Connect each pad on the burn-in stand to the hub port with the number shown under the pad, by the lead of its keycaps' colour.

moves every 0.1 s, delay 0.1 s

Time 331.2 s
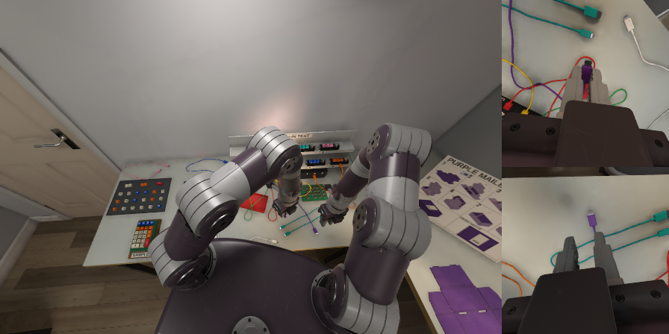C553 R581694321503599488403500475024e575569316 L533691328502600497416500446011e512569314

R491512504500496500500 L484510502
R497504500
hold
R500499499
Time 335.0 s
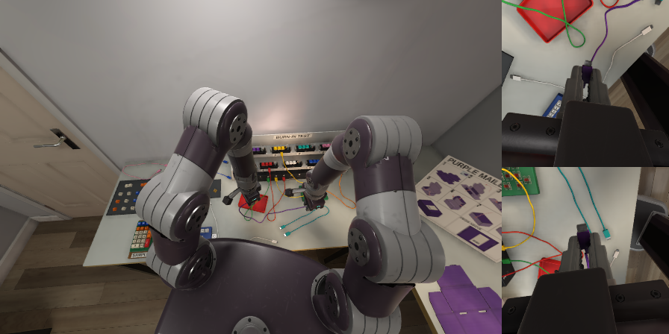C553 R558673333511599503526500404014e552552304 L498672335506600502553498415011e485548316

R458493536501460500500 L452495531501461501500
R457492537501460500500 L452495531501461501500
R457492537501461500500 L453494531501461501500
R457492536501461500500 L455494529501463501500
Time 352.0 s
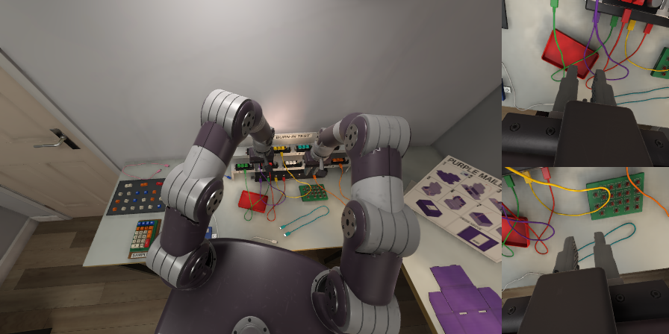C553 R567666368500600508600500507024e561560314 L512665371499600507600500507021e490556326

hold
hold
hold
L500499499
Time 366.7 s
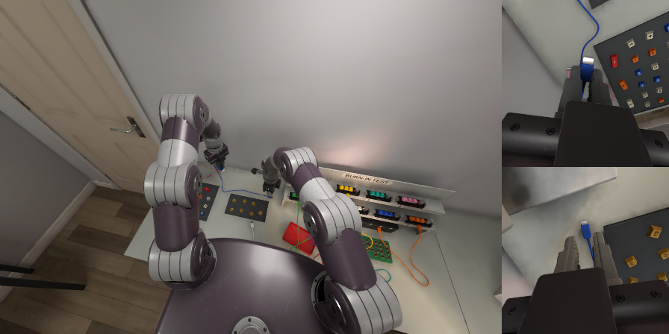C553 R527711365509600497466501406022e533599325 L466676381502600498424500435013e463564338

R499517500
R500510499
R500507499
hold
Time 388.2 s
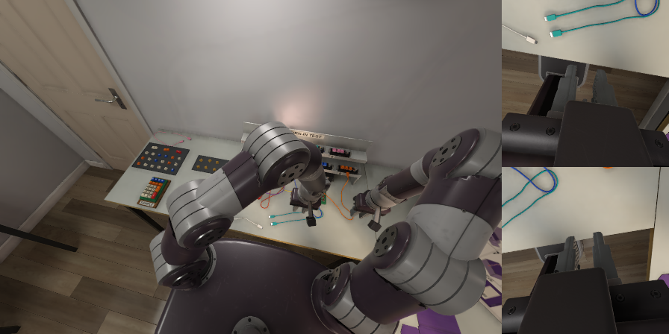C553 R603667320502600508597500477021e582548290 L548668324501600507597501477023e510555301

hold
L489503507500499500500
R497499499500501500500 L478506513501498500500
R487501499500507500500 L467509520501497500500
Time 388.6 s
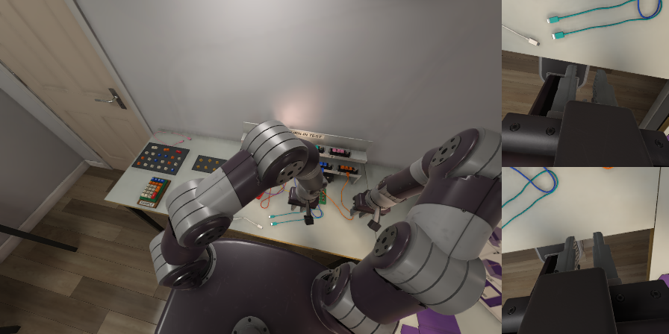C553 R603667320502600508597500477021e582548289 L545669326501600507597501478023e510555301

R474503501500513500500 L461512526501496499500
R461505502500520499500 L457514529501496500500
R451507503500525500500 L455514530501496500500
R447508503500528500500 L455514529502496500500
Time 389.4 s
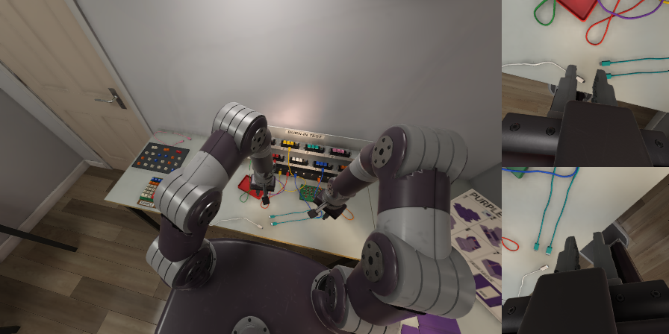C553 R569673323507600504563499423021e563550296 L511681349501600509599500489023e496559320

R446510502500529501500 L456514531501496501500
R447510502500529501500 L455514531502496501500
R446510503501529501500 L455514531502496501500
R447511502501528501500 L456513529502496500500
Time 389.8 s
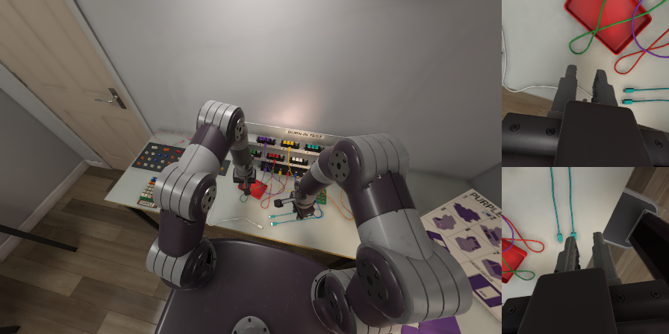C553 R547678324509600502526499403021e548556296 L493688362500599510600500495023e485565331

R448513502500529501500 L456513530502495500500
R453520502500529501500 L456513531502495501500
R458527503500529501500 L456513530501496501500
R464534502501528501500 L456513530502496501500
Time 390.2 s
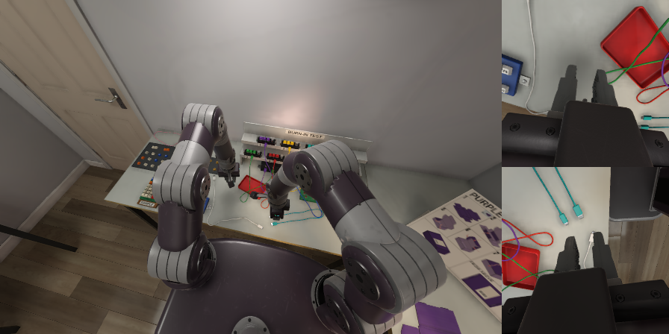C553 R526685326509600498484500401021e534563299 L475694375500599511600500502023e473572340

R468539501501527501500 L456514530502496501500
R474535500501523501500 L457513529502496501500
R481526500501518501500 L459512528502496501500
R490514500501510501500 L465510523501496501500
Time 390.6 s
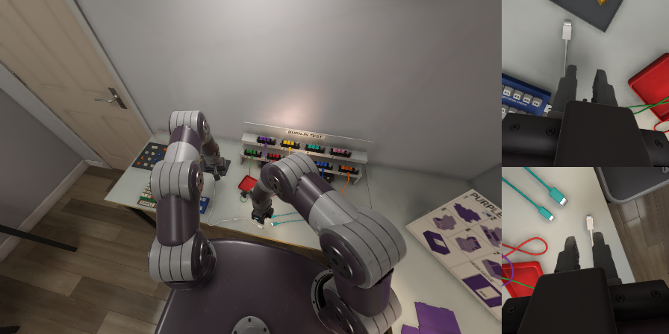C553 R513700326508600496450500413021e524578304 L457700388499599513600500507023e460581345

L475507517501497501500
R501500499500501501500 L487503509
L496500503
hold
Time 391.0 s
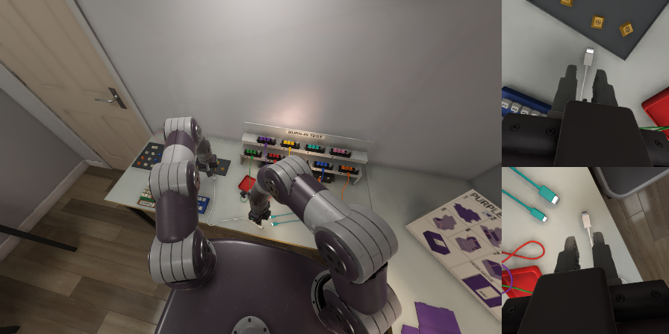C553 R512702326507600496445500417021e522581304 L448703394498599513599500511023e454588348

hold
L500499499
hold
hold
R502499499
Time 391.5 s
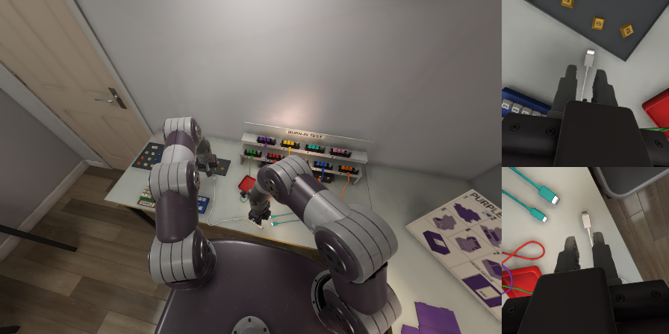C553 R511702326507600496445500417021e522581305 L448703395498599514599501511023e453588348

hold
hold
hold
R498514499500498501500
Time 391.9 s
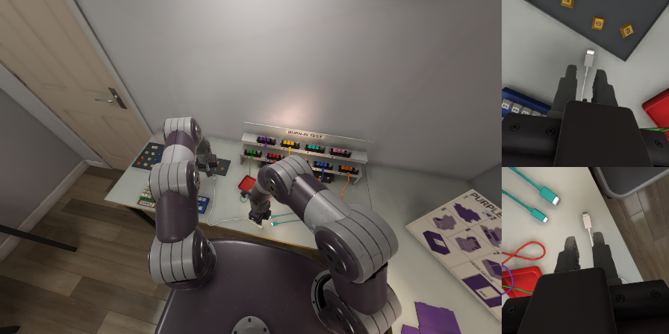C553 R512702327507600496445500417021e522581305 L448703395498599514599501511023e453588348

R497529499501497501500
R498536499501497501500
R499534499
R500526499
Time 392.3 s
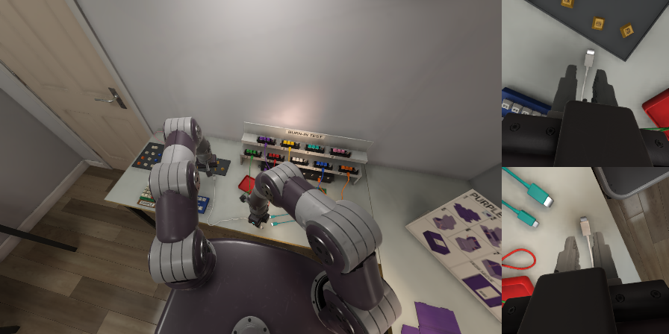C553 R511714327506600496448500415021e520590307 L448703395498599514599501511023e453588348

R500516499
R500509499
R501506499
R501503499
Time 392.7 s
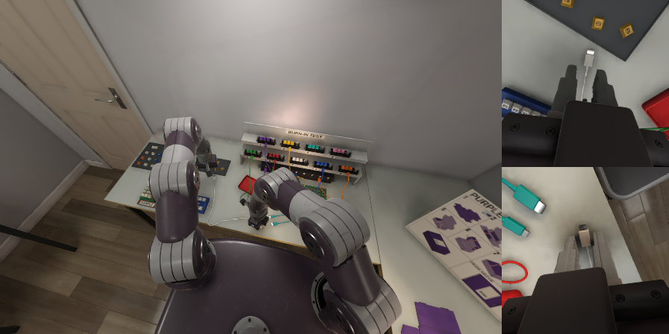C553 R510721327506600496448500415021e519598308 L448703394498599514599501511023e453588348

hold
R500500499500500500479
hold
hold
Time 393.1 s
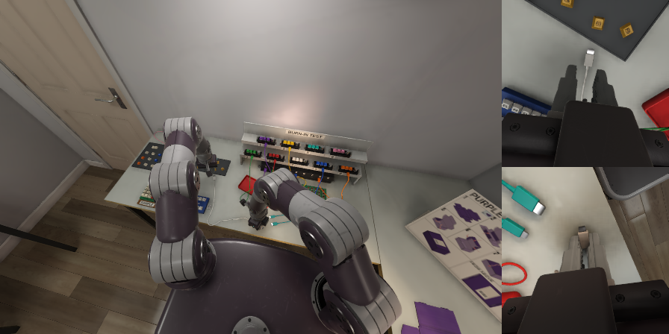C553 R510722327506600496448500415011e519599308 L448703395498599514599501511023e453588348

hold
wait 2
L503513498
L506529496
L505536496
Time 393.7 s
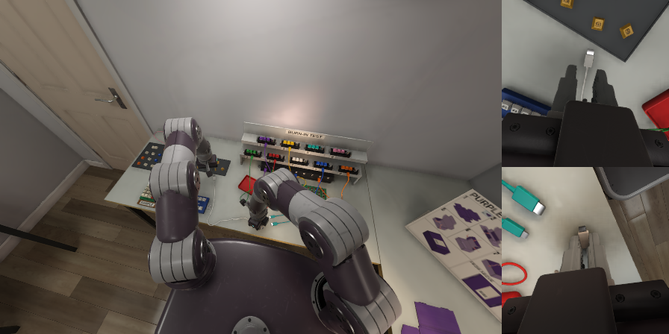C553 R510722327506600497448500415011e519599309 L448705395498599514599501511023e453590348

L503533497
L502524498
L502516498
L501510498
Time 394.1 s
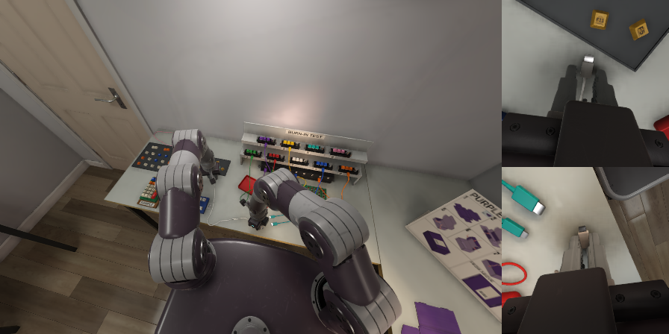C553 R510722327506600496448500415011e519599308 L450719393498599513599501511023e454602350

L500507499
L500503499
hold
L500502499500499500477
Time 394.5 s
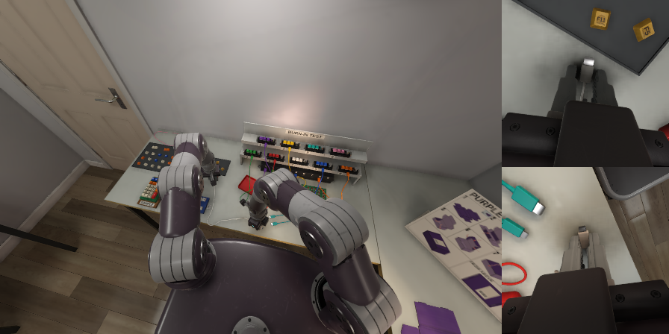C553 R510722327506600497448500415011e519599309 L450722394498599514599500511023e454605351

hold
hold
hold
hold
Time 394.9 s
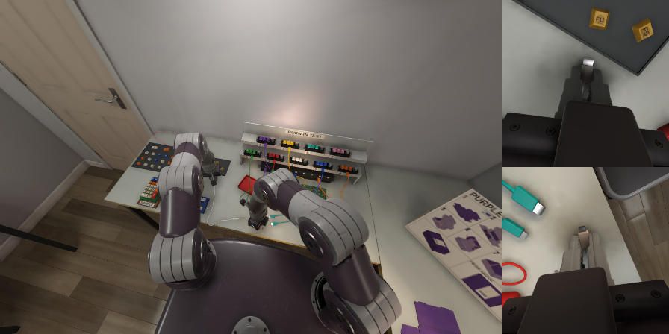C553 R510722327506600497448500415011e519599309 L450722394498599514599500512013e454605351

hold
R501489499500499500500 L499490499
R500477499500498500500 L500476500500500500500
R500464499500495500500 L501460500500501500500
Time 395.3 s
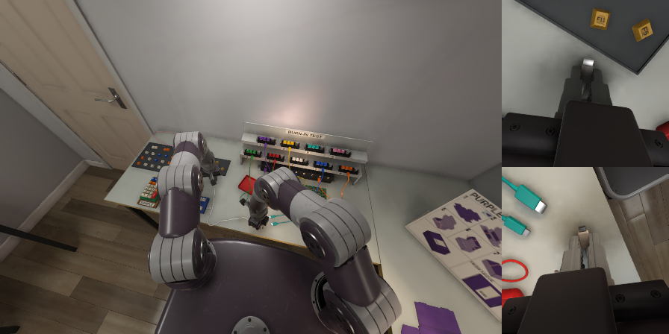C553 R510719327506600497449500414011e519597308 L450719393498599514599500512013e454604350

R501454498500491500500 L502451498500502500500
R501448498500486500500 L502445498500503500500
R501445499499483500500 L501443498499503500500
R501446499499481499500 L502444498499503500500
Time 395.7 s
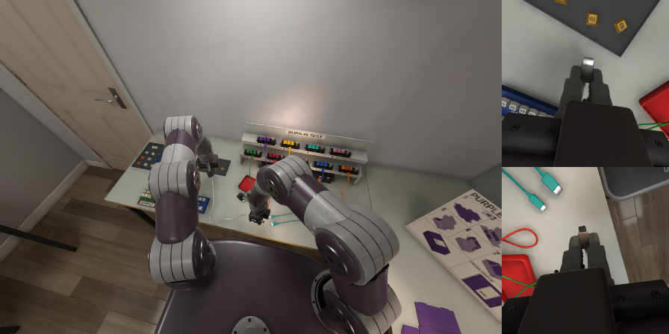C553 R510699327506600498463501407011e521581304 L450699394499599515600500508013e454586347

R503447500499480499500 L505446497499503500500
R512455499499481499500 L516456493499503500500
R524464498499481500500 L528467488499503500500
R539478497499480500500 L541481482500504500500
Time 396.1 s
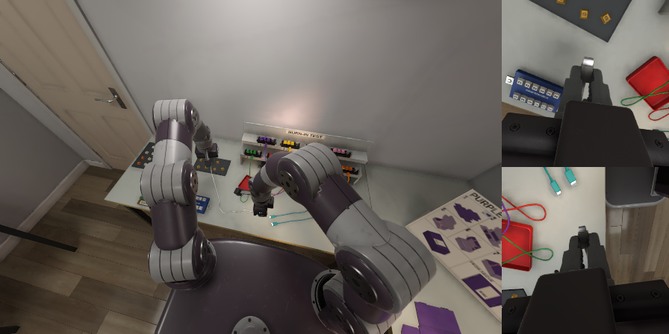C553 R514679327507600500490500400011e527563297 L455679392499599514600500504013e457569341

R549488498500480500500 L550491479500504500500
R554493497500480500500 L554495477499503500500
R555495497500481499500 L554496476499503499500
R556495497500481499500 L554496475500504499500
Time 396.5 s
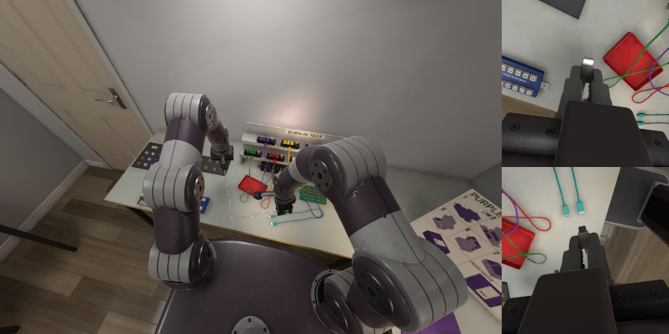C553 R533674326505600501519500402011e538556294 L474675383499599514600501499013e467562336

R556495497500481499500 L554496476500504499500
R556495497500480499500 L555496476499503499500
R556495497500480499500 L554496476499503499500
R556495497500480499500 L554496476500504499500
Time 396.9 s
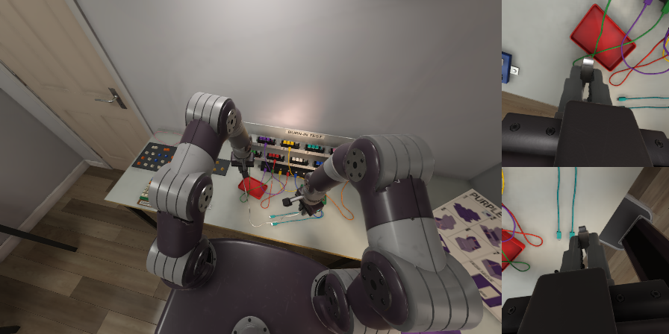C553 R557672325505600503546500411011e552552293 L496674373500599514600501494013e481559330

R555495497501481499500 L554496475500504499500
R555495497501481498500 L554496475499503499500
R556495497500480498500 L554496476499503499500
R556495498500481499500 L553496476500504499500
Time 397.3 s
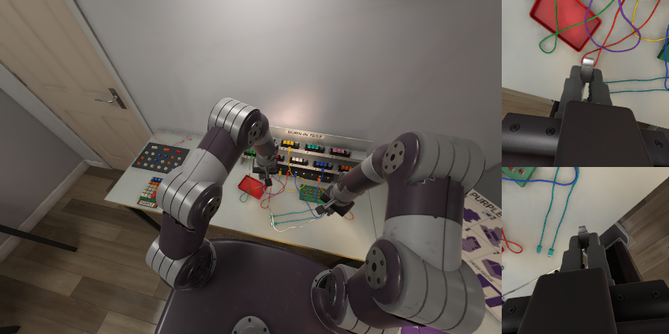C553 R580670324504600505569501428011e566550292 L519672363501599514599501489013e493558323

R556495499500481499500 L553496476500504499500
R556495498500480499500 L553496476499503499500
R555496497500480499500 L553496476499503499500
R555496497500481499500 L553496476500504499500
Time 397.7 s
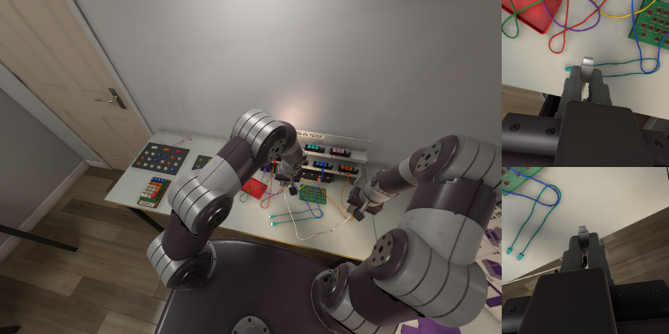C553 R604668323502600506587501451011e579552290 L540671353501599513599501485013e505560316

R553495498500482499500 L553496476500504500500
R544496498500484499500 L552496476500503500500
R533497498500488498500 L549496477499503499500
R518497499500494499500 L542496481499503499500
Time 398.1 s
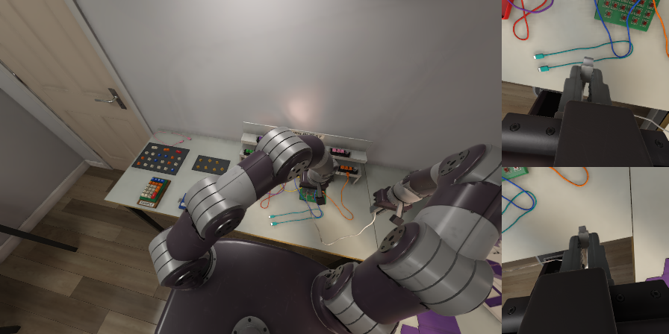C553 R624667322501600506596501473011e590555288 L562669343501599514598502480013e516565309

R505498499500498499500 L531497485500502499500
L517498491
hold
hold
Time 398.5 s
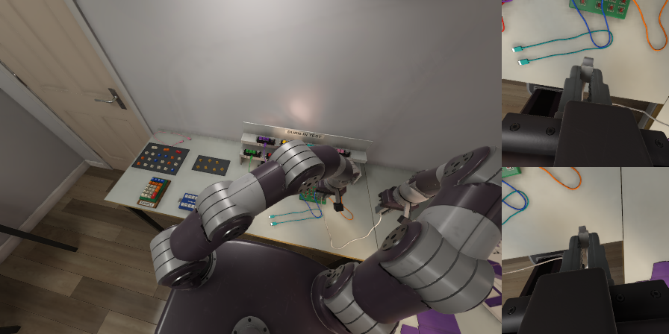C553 R627667322502600506597499477011e592556288 L574669338502599513597501477013e522570305

hold
hold
hold
hold
R497499499
